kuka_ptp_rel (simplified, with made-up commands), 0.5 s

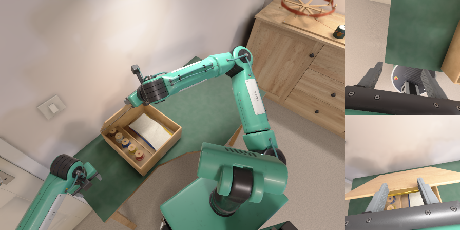R joints 117 22 -85 109 75 -84 75, 575 24 388, 69 18 -70, 25 -97 0, 60. L joints 99 75 -81 130 -78 102 -110, 415 344 203, 1 1 -100, 24 -97 0, 80. Torso joints 531. Base. Camera 29 182 1019, 48 -31 -82, -57 -82 -2

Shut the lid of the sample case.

R: PTP_REL {A1 -0.18, A2 0.79, A3 0.01, A4 3.17, A5 -0.87, A6 -0.47, A7 2.32}
R: GRIP(49.7)
L: PTP_REL {A1 0.01, A2 0.00, A3 0.04, A4 -0.05, A5 0.12, A6 0.04, A7 -0.02}
